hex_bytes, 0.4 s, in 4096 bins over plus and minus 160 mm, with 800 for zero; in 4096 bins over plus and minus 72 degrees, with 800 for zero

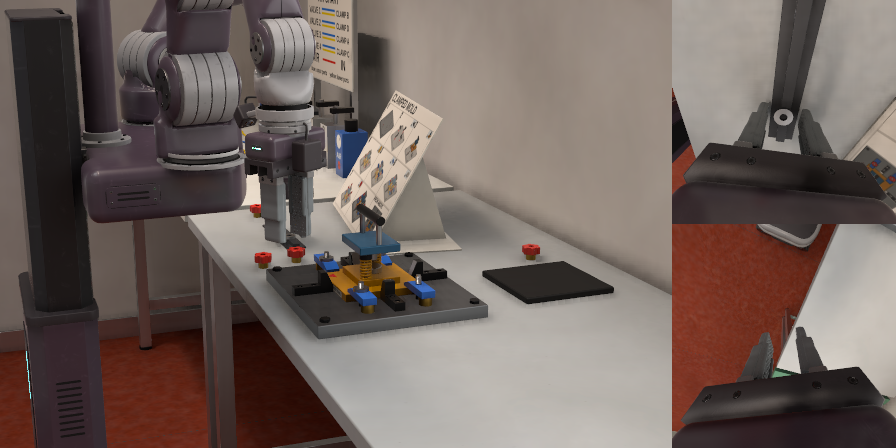R -64 341 1272, 0 100 -1, 67 0 75, 34. L -104 568 2096, 0 100 0, 96 0 28, 44. Base. Camera 592, 0 26 97, 100 1 0

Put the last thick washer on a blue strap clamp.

800800800800800800A318007FC81980080080088D800800800
